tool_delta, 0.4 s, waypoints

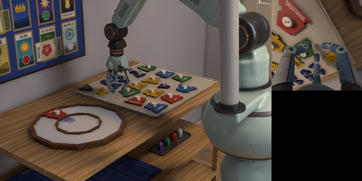R -86 661 1669, 0 100 0, -95 0 30, 32, tips 0 -24 147, 21 12 147, -21 12 147. Base. Camera 707, 0 37 93, 100 1 0

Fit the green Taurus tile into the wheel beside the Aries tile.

R447475500500499494501t500499500i500500500m501500500 B500500500
